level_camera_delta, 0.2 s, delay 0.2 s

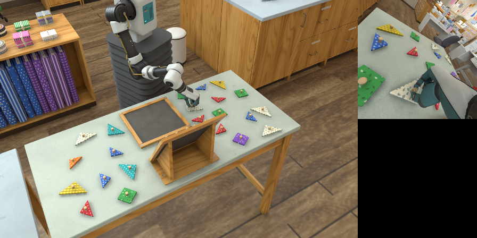R 47 1157 1370, 0 100 -1, 100 0 4, 3, tips 15 32 124, 16 56 126, 6 44 70, -10 40 62, -21 39 56. Base. Camera 1182, -2 68 74, 100 2 0

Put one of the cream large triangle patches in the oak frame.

R494469497500503500497t501507498i501494498m500500498r500501499l500501498
